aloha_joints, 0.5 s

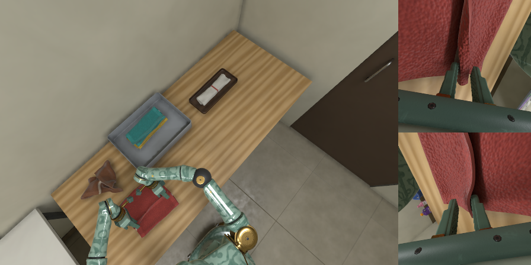R joints 125 13 -108 63 -96 135 -91, 562 -94 35, -60 1 -80, 80 -1 -60, 22. L joints 128 15 -112 64 -93 134 -92, 563 116 39, -60 -1 -80, -80 -4 60, 22. Torso joints 89. Base. Camera 388 -218 1180, 25 -22 -94, -71 -70 -2
[2.229, 0.267, -1.959, 1.120, -1.624, 2.346, -1.598, 0.20, 2.183, 0.228, -1.883, 1.093, -1.681, 2.364, -1.588, 0.20, 0.089, 0.000, 0.000, 0.000]

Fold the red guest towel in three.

[2.255, 0.224, -1.951, 1.008, -1.681, 2.254, -1.607, 0.21, 2.213, 0.185, -1.879, 0.985, -1.739, 2.270, -1.601, 0.21, 0.089, 0.000, 0.000, 0.000]
